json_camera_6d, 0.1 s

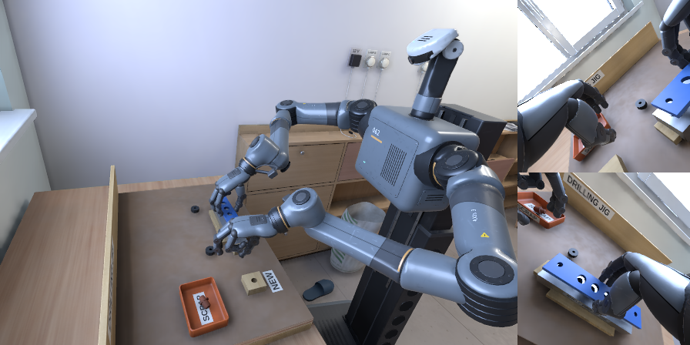R -96 116 902, -11 89 44, -91 9 -41, 36, tips 16 20 123, 26 72 125, 6 73 125, -14 43 56. L -68 196 723, -43 82 38, 89 33 32, 43, tips 17 -17 123, 26 -77 124, 6 -76 124, -13 -40 67. Base. Camera 637, 12 -88 -46
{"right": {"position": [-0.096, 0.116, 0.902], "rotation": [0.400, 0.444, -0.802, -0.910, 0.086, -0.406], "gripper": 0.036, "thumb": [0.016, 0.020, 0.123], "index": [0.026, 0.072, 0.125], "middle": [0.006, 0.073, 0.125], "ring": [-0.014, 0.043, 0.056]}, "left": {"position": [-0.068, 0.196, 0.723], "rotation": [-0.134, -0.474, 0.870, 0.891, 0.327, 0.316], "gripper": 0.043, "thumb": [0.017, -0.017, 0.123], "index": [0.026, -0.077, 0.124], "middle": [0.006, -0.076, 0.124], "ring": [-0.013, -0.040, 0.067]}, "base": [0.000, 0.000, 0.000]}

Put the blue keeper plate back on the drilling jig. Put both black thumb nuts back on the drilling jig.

{"right": {"position": [-0.097, 0.119, 0.903], "rotation": [0.404, 0.438, -0.803, -0.908, 0.088, -0.409], "gripper": 0.022, "thumb": [0.017, 0.035, 0.120], "index": [0.025, 0.064, 0.123], "middle": [0.006, 0.067, 0.122], "ring": [-0.014, 0.043, 0.056]}, "left": {"position": [-0.068, 0.196, 0.723], "rotation": [-0.135, -0.474, 0.870, 0.891, 0.327, 0.316], "gripper": 0.043, "thumb": [0.017, -0.017, 0.123], "index": [0.027, -0.076, 0.124], "middle": [0.006, -0.076, 0.124], "ring": [-0.013, -0.040, 0.067]}, "base": [0.000, 0.000, 0.000]}
